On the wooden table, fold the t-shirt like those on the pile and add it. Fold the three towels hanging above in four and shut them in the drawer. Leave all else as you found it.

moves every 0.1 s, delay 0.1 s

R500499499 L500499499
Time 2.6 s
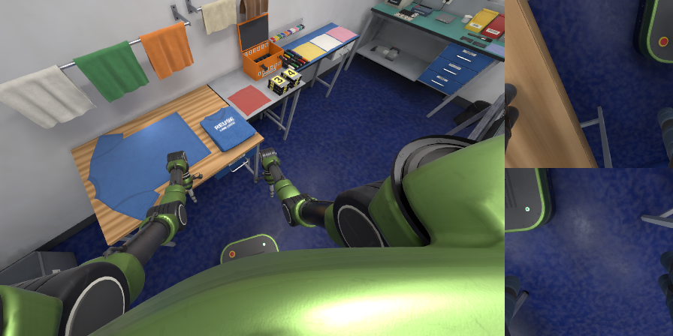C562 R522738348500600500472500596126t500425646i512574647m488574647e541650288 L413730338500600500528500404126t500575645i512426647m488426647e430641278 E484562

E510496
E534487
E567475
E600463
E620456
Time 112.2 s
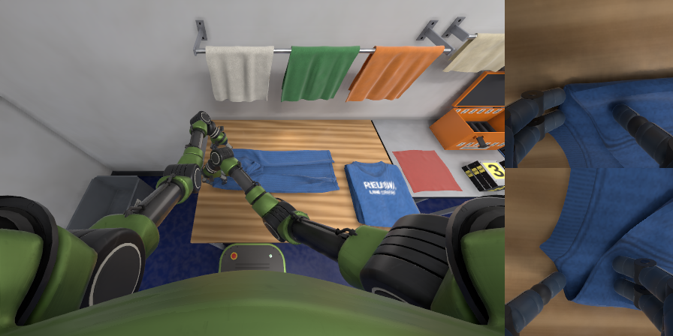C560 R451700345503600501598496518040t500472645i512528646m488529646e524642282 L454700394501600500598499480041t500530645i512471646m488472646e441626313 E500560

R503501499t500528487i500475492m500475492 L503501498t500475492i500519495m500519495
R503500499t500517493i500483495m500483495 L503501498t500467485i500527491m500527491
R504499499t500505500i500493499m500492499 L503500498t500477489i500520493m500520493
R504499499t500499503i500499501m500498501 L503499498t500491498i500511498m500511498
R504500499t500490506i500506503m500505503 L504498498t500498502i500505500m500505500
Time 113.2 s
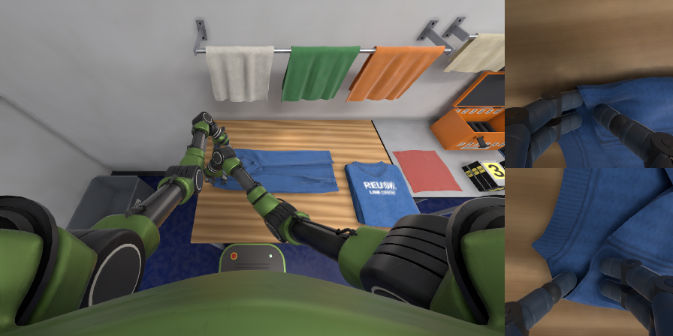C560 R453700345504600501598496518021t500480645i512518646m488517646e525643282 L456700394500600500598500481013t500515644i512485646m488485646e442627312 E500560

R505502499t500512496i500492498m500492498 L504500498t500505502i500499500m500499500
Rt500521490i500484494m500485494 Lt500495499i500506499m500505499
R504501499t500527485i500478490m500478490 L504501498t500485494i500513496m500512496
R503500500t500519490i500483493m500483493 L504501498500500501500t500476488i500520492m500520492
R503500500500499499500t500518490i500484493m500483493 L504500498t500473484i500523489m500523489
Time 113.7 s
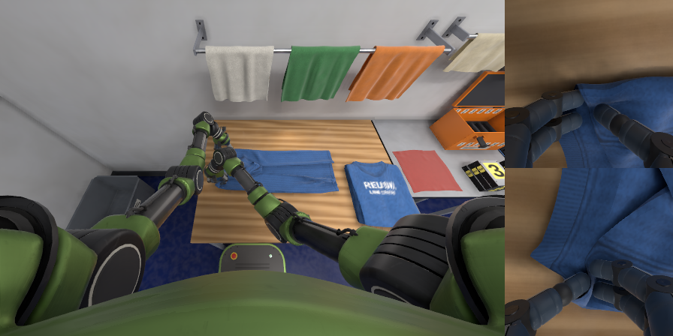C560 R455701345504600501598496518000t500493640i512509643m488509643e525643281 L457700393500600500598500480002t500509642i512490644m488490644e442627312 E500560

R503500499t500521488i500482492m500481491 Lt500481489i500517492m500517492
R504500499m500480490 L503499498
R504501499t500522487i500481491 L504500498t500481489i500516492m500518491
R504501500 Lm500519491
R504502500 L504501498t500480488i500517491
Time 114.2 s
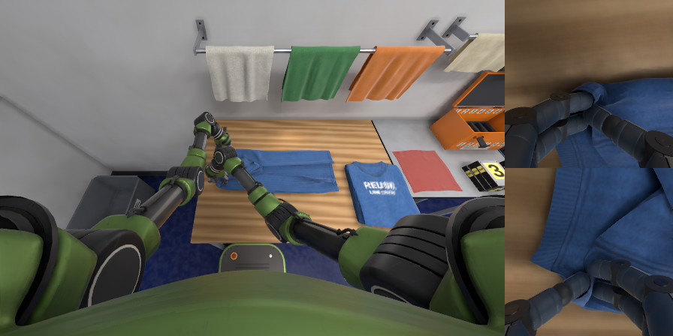C560 R456701345505600501598495519000t500492641i512508643m488509644e526643281 L459701393499600500598501481000t500504639i512495643m488493643e443628311 E500560

R504502500 L504501498m500520490
R504502500 L504501498
R505503499 L504501499i500518491
L503501499
hold
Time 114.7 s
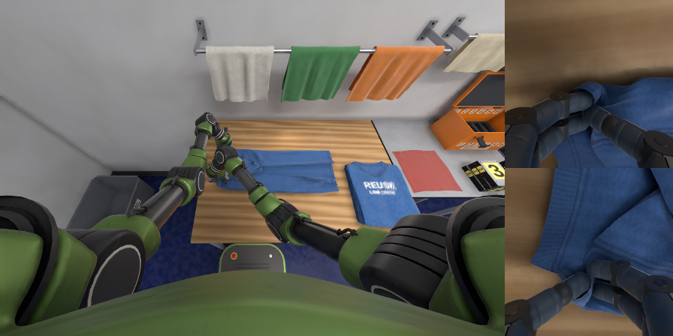C560 R457701346505600501598495519000t500492641i512508643m488509644e526643281 L460701393499600500598501480000t500503639i512495643m488494644e444628311 E500560

Lt500480488
hold
Lm500520489
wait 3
Li500519491
hold
hold
Li500519490
Lt500480487
R502500499501501501500 L501498499
R503496499501501503500 L501495499501500500500
R504490499501501505500 L501489499502499500500m500520489
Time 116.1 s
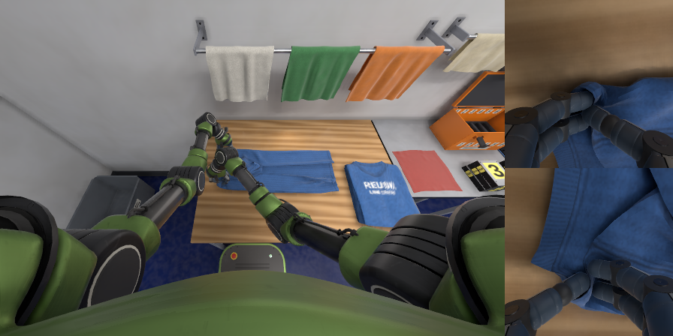C560 R457701346505600501598495518000t500492641i512508643m488509644e526643281 L460701393499600500598501480000t500503640i512495643m488494644e444628312 E500560

R505484498502501507500 L501483498503499499500
R505478498502502508500m500481491 L502478498503498499500
R505475497503502509500t500520488i500483491m500481491 L502475498504498499500
R506475497503502509500 L503474498504498499500
R507475497503501509500 L504475498505498499500
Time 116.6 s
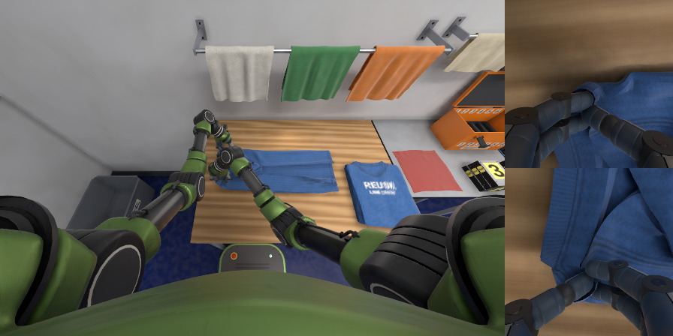C560 R458694345495600504599504516000t500495640i512506643m488507643e530646278 L460694393500600504598501482000t500502639i512495643m488494644e444631308 E500560

R509476498503501508500i500482491m500480490 L504475498505498500500
R509476498503501508500 L505476498505498500500m500521488
R509478498503501506500 L505477498505498500500
R507481498502501505500t500521487 L504481498
R505486499 L503487498
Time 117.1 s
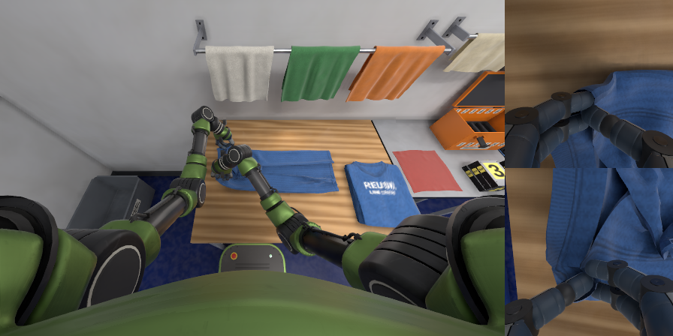C560 R461685345485599508598514515000t500495640i512505643m488507644e535649273 L462685393500599511599501485000t500502639i512496643m488494644e444635303 E500560

L502492499
L501496499501500500500
R501499499500500501500 L501498499
hold
hold
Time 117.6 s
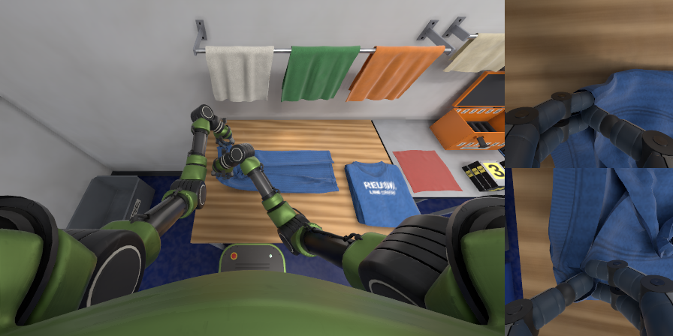C560 R462683345483598508598516515000t500495640i512505643m488507644e536649273 L462683393500599512599501485000t500502639i512496643m488494644e444636302 E500560

hold
hold
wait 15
R503493498501501502500 L502493499501499500500
R506486498502501504500 L504486499502499500500
R510476497503502507500 L506476498504498500500
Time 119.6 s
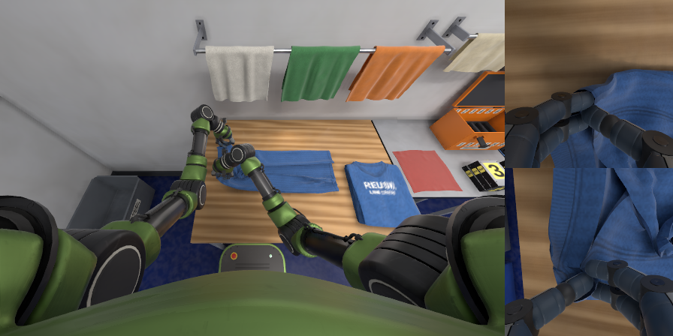C560 R462682345482598509597517515000t500495640i512505643m488507644e537649272 L462682393500599513599501486000t500502639i512496643m488494644e444636302 E500560

R513468497503503509500 L509468497505497500500
R515463497503503510500 L511463497506497500500
R515461497503503510500 L512460497506497500500
R515460497503503509500 L512459497506497500500
R515460496503503509500 L512459497506497500500
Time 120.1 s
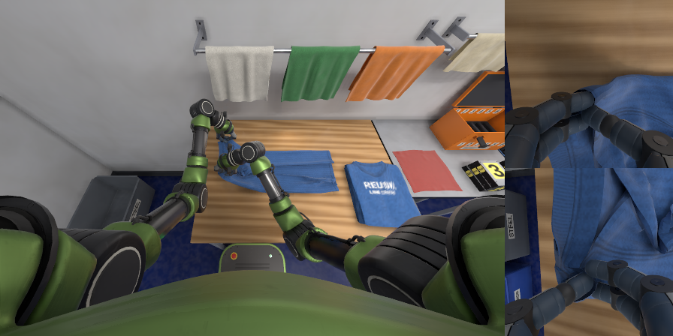C560 R466670344471595513595528512000t500495640i512505643m488507644e541651269 L466670393500598520599502489000t500502639i512496643m488494644e445637300 E500560

R515459497503503510500 L512459497507497500500
R515459496503504510500 L513459497508497500500
R515459496503504510500 L514459497509496500500
R515459496503504510500 L514459497509496500500
R515459496502504510500 L514459496509496501500
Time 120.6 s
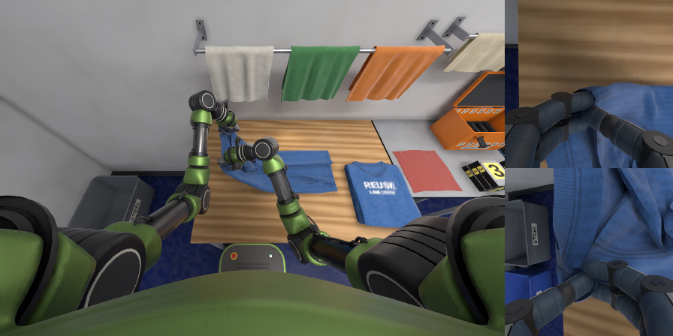C560 R472654343460589519591540509000t500495640i512505643m488507644e544652266 L470654392499596529600503494000t500502639i512496643m488494644e447638299 E500560

R515460497502504509500 L514459496508496501500
R514460497502504509500 L514459497508497501500
R514461497502504508500 L514459497507497501500
R512465496502503507500 L512464497506497500500
R510472497502503506500 L510471497505498500500
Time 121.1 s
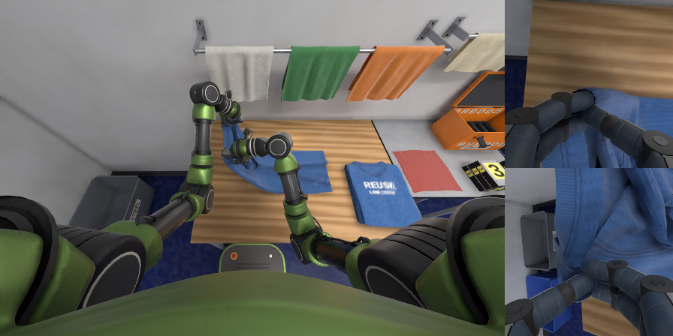C560 R477639343450583524586550505000t500495640i512505643m488507644e546652266 L476639391496592539600505499000t500502639i512496643m488494644e451637300 E500560

R506482497 L506482498
hold
R501496499 L501496499
hold
hold
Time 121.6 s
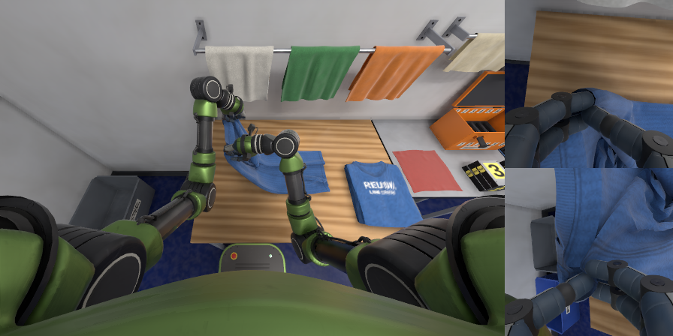C560 R479633342447581526584554504000t500495640i512505643m488507644e547652266 L478633391495591542600505501000t500502639i512496643m488494644e452636301 E500560

hold
hold
hold
R499499498
L499499498
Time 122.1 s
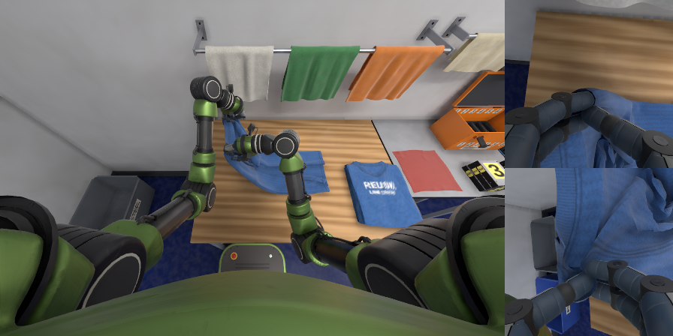C560 R479633342447581526584554504000t500495640i512505643m488507644e547652266 L478633391496591542600505501000t500502639i512496643m488494644e452636301 E500560

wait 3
R500499499
hold
hold
B500497500
B500487500
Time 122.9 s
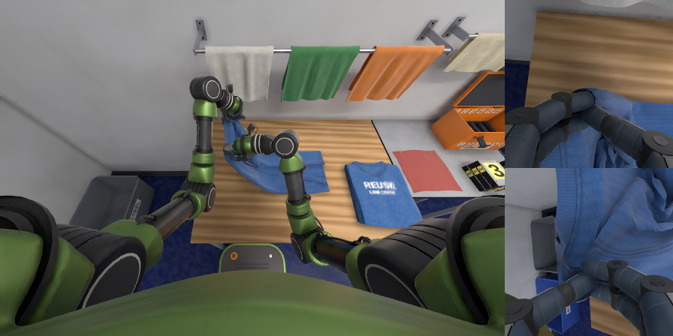C560 R479633342447581526584554504000t500495640i512505643m488507644e547652266 L477633391496591542600505501000t500502639i512496643m488494644e452636301 E500560

B499472501
L505499499 B499458502
B498447502
B498441501
L502499499501499501500 B498438501
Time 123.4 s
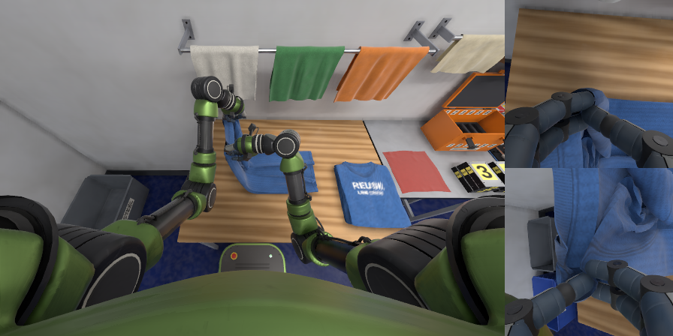C560 R480633342447581526584554504000t500495640i512505643m488507644e545652266 L479633391496591542600505500000t500502639i512496643m488494644e450636301 E500560

B499441501
B499447502
B499458501
B499470501
B499485500
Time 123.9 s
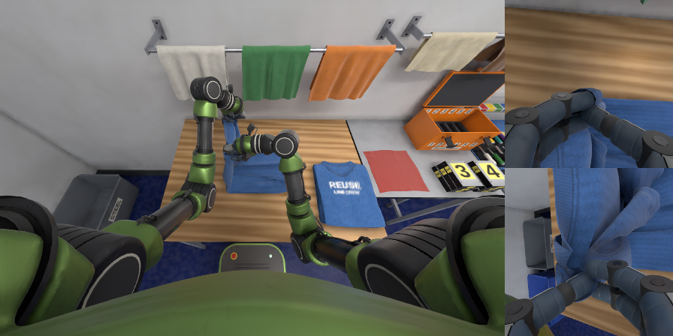C560 R478633342447581526584554504000t500495640i512505643m488507644e543652266 L477633391494590542600506501000t500502639i512496643m488494644e449636301 E500560

hold
hold
hold
hold
hold
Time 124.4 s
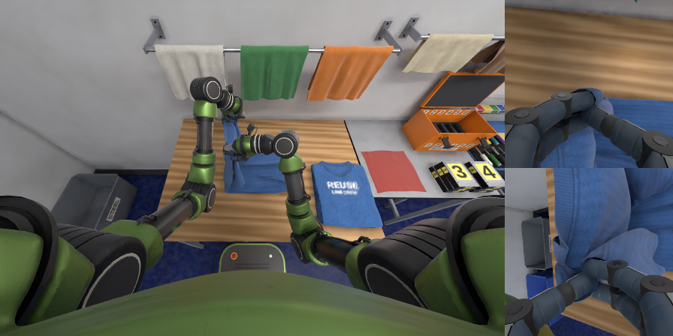C560 R479633342447581526584554504000t500495640i512505643m488507644e548652266 L478633391495590542600505501000t500502639i512496643m488494644e454636301 E500560

hold
hold
hold
hold
hold
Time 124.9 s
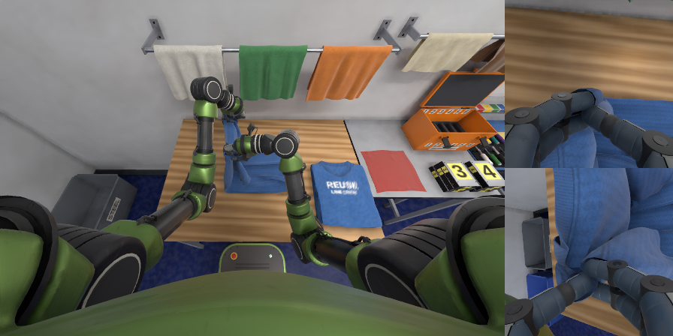C560 R479633342447581526584554504000t500495640i512505643m488507644e546652266 L477633391495590542600505501000t500502639i512496643m488494644e452636301 E500560

hold
hold
hold
hold
hold
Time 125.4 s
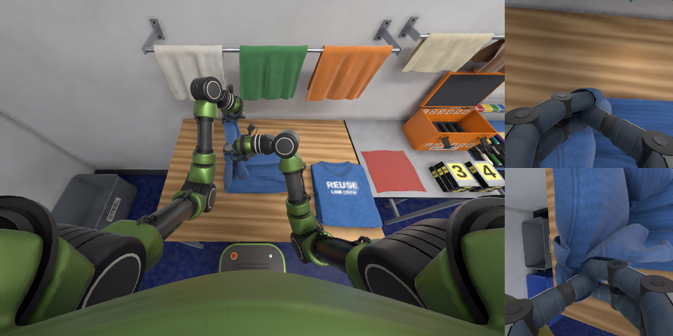C560 R479633342447581526584554504000t500495640i512505643m488507644e546652266 L477633391495590542600505501000t500502639i512496643m488494644e452636301 E500560

hold
hold
hold
hold
hold
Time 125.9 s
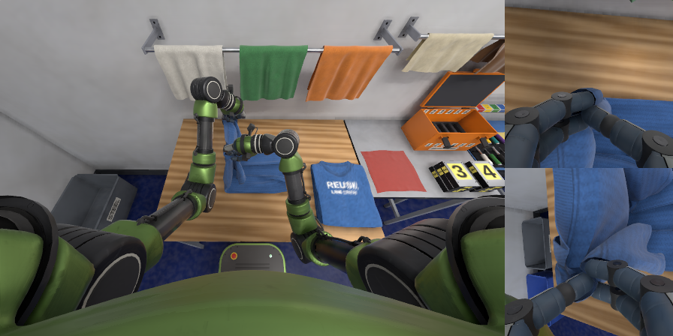C560 R479633342447581526584554504000t500495640i512505643m488507644e546652266 L477633391495590542600505501000t500502639i512496643m488494644e452636301 E500560

hold
hold
hold
hold
hold
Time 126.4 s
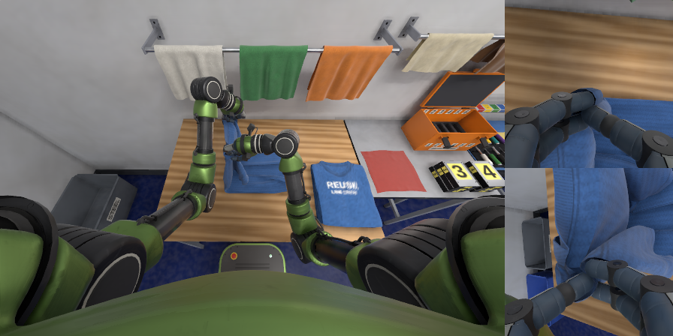C560 R479633342447581526584554504000t500495640i512505643m488507644e547652266 L477633391495590542600505501000t500502639i512496643m488494644e452636301 E500560

hold
hold
hold
hold
hold
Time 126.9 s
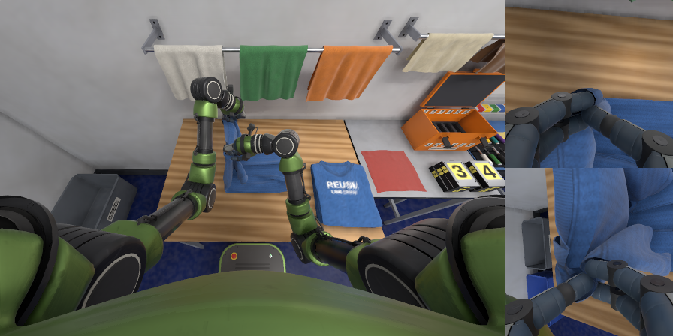C560 R479633342447581526584554504000t500495640i512505643m488507644e547652266 L477633391495590542600505501000t500502639i512496643m488494644e452636301 E500560

hold
hold
hold
hold
hold
hold
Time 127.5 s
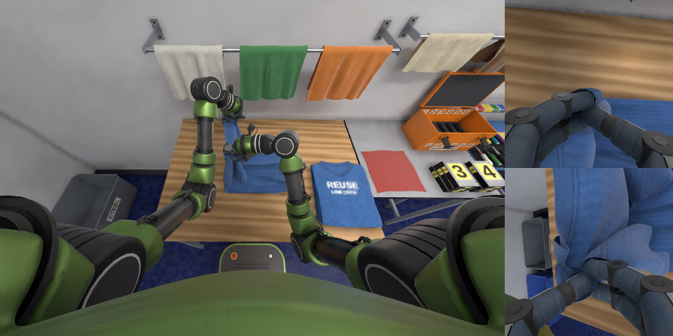C560 R479633342447581526584554504000t500495640i512505643m488507644e547652266 L477633391495590542600505501000t500502639i512496643m488494644e452636301 E500560

hold
hold
hold
hold
hold
hold
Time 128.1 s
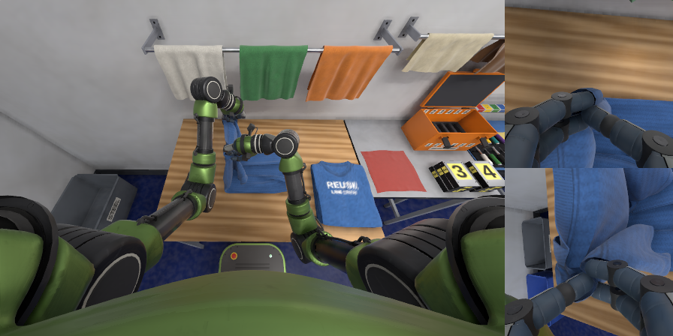C560 R479633342447581526584554504000t500495640i512505643m488507644e547652266 L477633391495590542600505501000t500502639i512496643m488494644e452636301 E500560

hold
hold
hold
hold
R506501500 L506500500500500501500
R512502501500500501500 L512502501500500502500
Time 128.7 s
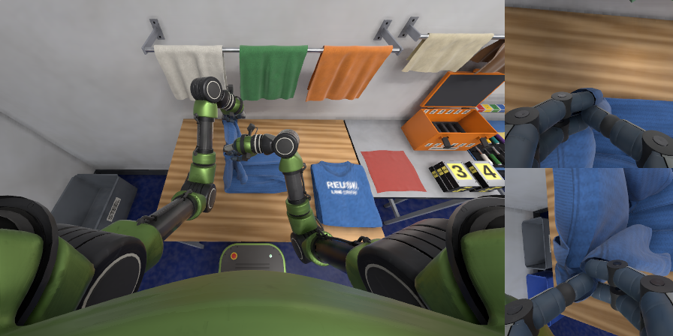C560 R479633342447581526584554504000t500495640i512505643m488507644e547652266 L477633391495590542600505501000t500502639i512496643m488494644e452636301 E500560

R521504502499500501500 L522504502500500504500
R528506503 L530506503500501506500
R533507505498500501500 L535507504499501507500
R535508505498500502500 L537507505499501507500
R536508506498500502500 L537507505499500507500
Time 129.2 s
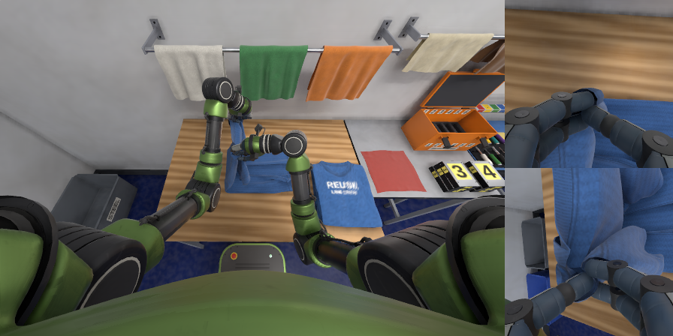C560 R486635344446581525584555503000t500495640i512505643m488507644e549653265 L485635393490590542599511501000t500502639i512496643m488494644e457635302 E500560

R535508505498500502500 L536507505500500507500
R530506504 L531506504500501506500
R524505503499500501500 L525505503500501505500
R515503502 L516503501
hold
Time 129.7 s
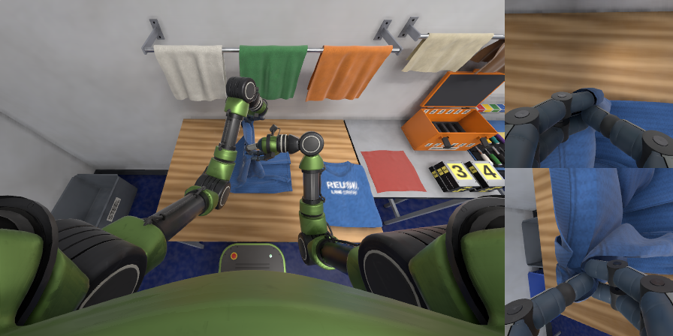C560 R498638346444580523582557502000t500495640i512505643m488507644e552653263 L498638395482590541598519500000t500502639i512496643m488494644e465631304 E500560

hold
hold
hold
hold
R500500498
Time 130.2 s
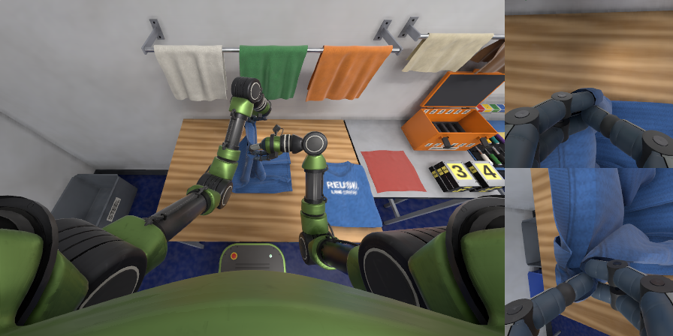C560 R501638346444580522582557502000t500495640i512505643m488507644e552653263 L500638395481589541598521500000t500502639i512496643m488494644e466631304 E500560

R500505498e500506501 L500505499e500505501
R500514498e500514501 L499513499e500513501
R500523499e500522501 L499523499e500522501
R499528499e500527501 L499528499e500527500
R499528500e500529502 L500528499e500528501
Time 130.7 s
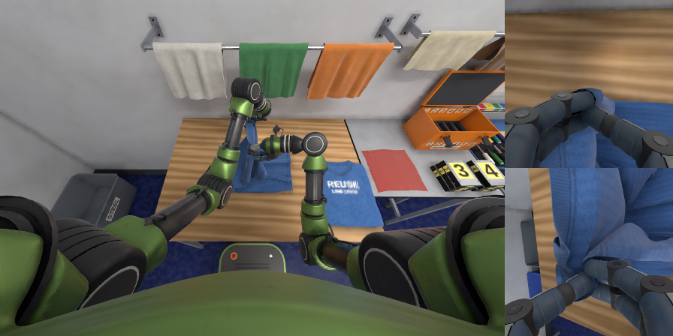C560 R501639346444580522582557502000t500495640i512505643m488507644e552653263 L500638395481589541598521500000t500502639i512496643m488494644e466631304 E500560

R499522499e500524503 L500522499e501523502
hold
hold
hold
hold
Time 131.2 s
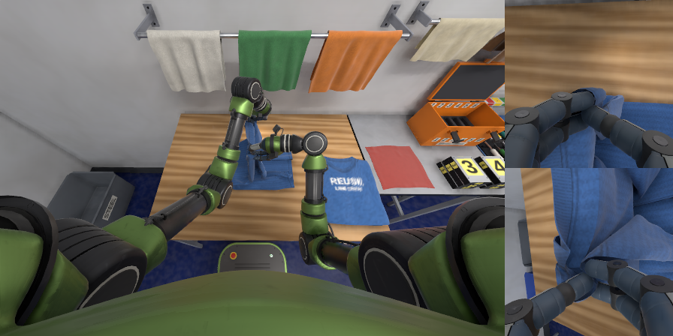C560 R501638346444580522582557502000t500495640i512505643m488507644e552653263 L500638395481589541598521500000t500502639i512496643m488494644e466630304 E500560

hold
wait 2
R503502499 L503502498500500501500
R507506498500500501500 L507505498500500502500
R513511498499500502500 L513511497500500504500
R518515497 L518515498499499505500
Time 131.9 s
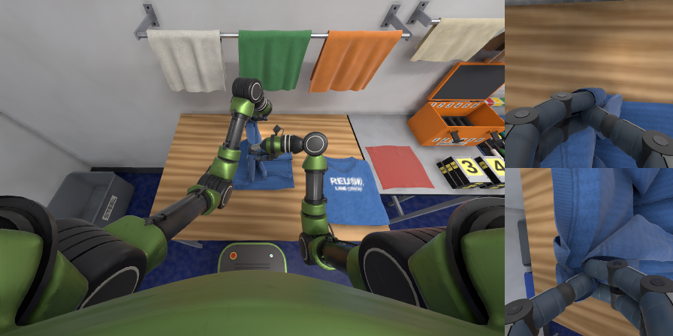C560 R501639346444580522582557502000t500495640i512505643m488507644e553653263 L501639395481589541598521500000t500502639i512496643m488494644e467630304 E500560

R521518497499500502500 L522518497499499506500
R523519497499501503500 L523518497499499506500
R523520498 L524519497499500507500
R523520497500500503500 L523519497500500507500
R522519497500500502500 L523519497500500507500
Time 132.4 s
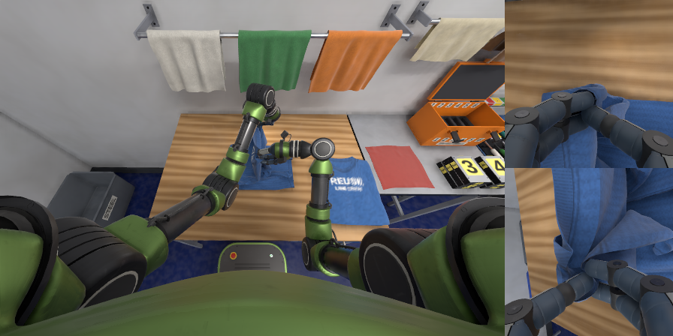C560 R509645346441578522580560501000t500495640i512505643m488507644e554654258 L508646395474588539596529500000t500502639i512496643m488494644e472629303 E500560

R523520497499500502500 L523519497500500506500
R522519497499500502500 L523519497499500506500
R522519497499500503500 L522519497499499506500
R519516498 L520516497499499505500
R515513498 L516513498500500504500
